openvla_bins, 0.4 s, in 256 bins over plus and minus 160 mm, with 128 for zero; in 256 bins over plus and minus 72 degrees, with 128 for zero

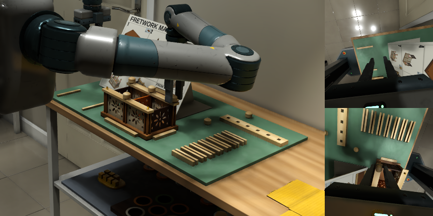R 36 -35 1712, -5 92 38, -69 25 -68, 36. L -254 -199 1974, -4 92 38, 74 -23 63, 36. Camera 747, 5 -92 -38

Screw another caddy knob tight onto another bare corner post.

129 116 124 128 127 128 71 128 128 128 128 128 128 71
